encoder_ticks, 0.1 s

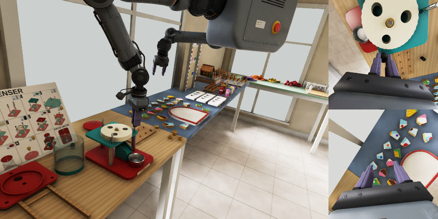R joints 65 -5 -65 46 -72 -54 -43, 626 27 280, 36 -10 -93, -25 -97 0, 57. L joints 27 89 -91 129 -33 -35 20, 149 385 162, 1 0 -100, 100 0 1, 17. Torso joints 768. Base. Camera -614 739 550, 79 -51 -35, -50 -86 12
2788,1986,1304,2569,1231,1431,1561,57,2361,3059,1014,3513,1675,1647,2281,17,768,0,0,2048

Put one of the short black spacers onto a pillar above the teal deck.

2788,1986,1304,2570,1230,1431,1561,57,2357,3051,1012,3504,1683,1646,2276,8,768,0,0,2048
